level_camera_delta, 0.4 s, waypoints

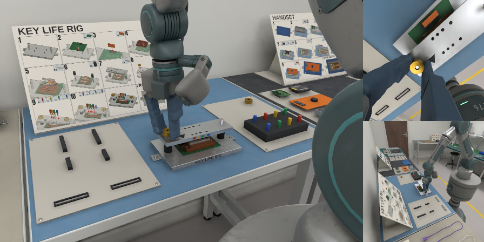R -13 331 589, 8 100 -4, 86 -9 -50, 25. Base. Camera 396, 1 45 89, 100 -2 0

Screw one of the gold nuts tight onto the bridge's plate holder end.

R490500493499607501491 B500500500
